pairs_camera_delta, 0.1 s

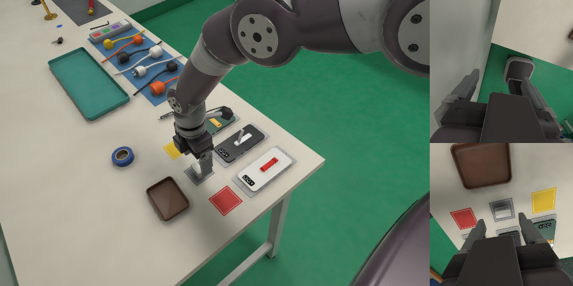R -45 44 743, 5 62 78, -58 -61 53, 74. L -254 272 331, 9 63 77, 69 -59 41, 94. Camera 662, -8 -63 -77

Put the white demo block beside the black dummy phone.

R: position x=+8 y=-13 z=-34 rotation rx=-0.3 ry=+0.4 rz=-0.3 grip=+6 | L: position x=+0 y=+0 z=+0 rotation rx=+0.0 ry=-0.1 rz=+0.1
